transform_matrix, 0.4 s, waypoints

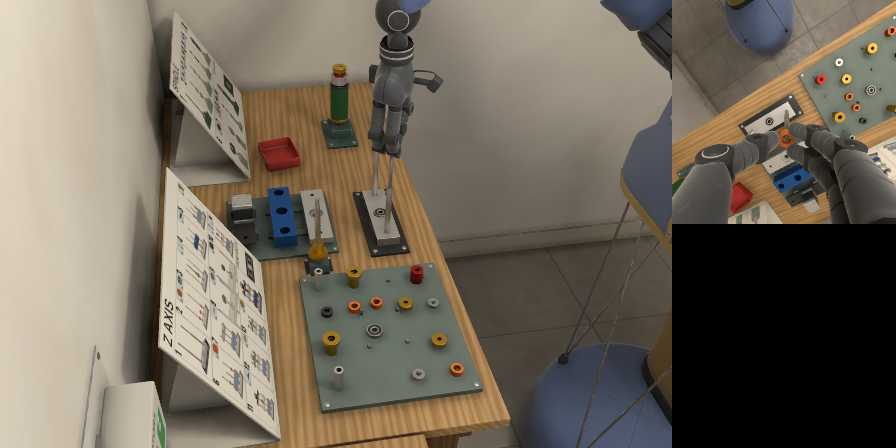R 672 -155 242, -3 -2 -100, 57 82 -3, 9, tips 0 -17 176, 15 14 178, -15 15 178. Base. Camera 961 933 976, -12 -76 -64, -99 16 0
matrix: -0.820 0.572 -0.027 0.672 0.572 0.820 -0.016 -0.155 0.013 -0.029 -1.000 0.242; gripper: 0.009; thumb: 0.000 -0.017 0.176; index: 0.015 0.014 0.178; middle: -0.015 0.015 0.178
base: 0.000 0.000 0.000

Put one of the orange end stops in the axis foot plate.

matrix: -0.813 0.569 0.123 0.672 0.571 0.821 -0.022 -0.157 -0.113 0.052 -0.992 0.137; gripper: 0.000; thumb: 0.000 -0.009 0.173; index: 0.015 0.008 0.176; middle: -0.015 0.008 0.175
